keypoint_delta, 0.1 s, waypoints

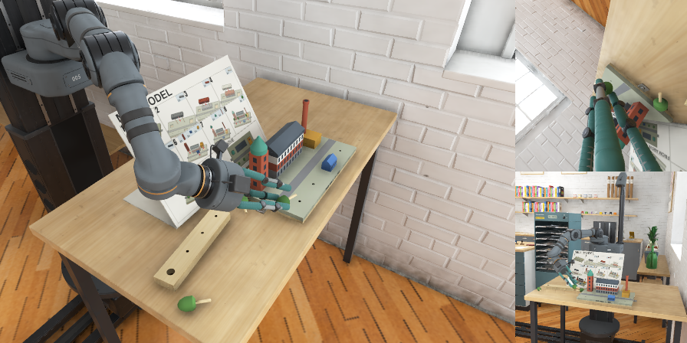R 51 556 621, 76 52 38, -40 84 -35, 33. Base. Camera 650, 0 61 79, 100 0 0

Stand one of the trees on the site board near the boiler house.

R531474517488518503504497492 B500501500
